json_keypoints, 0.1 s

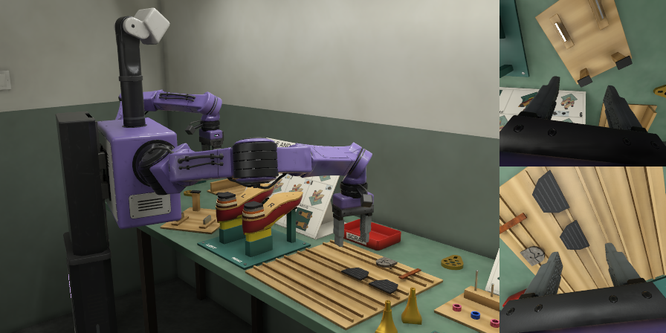R 519 -394 122, -1 1 -100, -100 4 1, 66. L 360 260 211, 0 0 -100, -14 99 0, 68. Base. Camera -201 -1442 621, 37 90 -23, 92 -39 -3
{"right": {"points": [520.0, -394.9, 241.9, 562.3, -395.7, 121.6, 476.1, -391.9, 122.3]}, "left": {"points": [359.9, 259.4, 330.7, 353.7, 303.3, 210.9, 366.1, 216.1, 210.6]}, "base": [0.0, 0.0, 0.000]}

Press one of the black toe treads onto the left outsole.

{"right": {"points": [548.4, -452.5, 206.8, 590.9, -446.8, 86.7, 505.4, -458.7, 86.9]}, "left": {"points": [360.2, 259.5, 330.6, 353.9, 303.5, 210.7, 366.2, 216.3, 210.4]}}
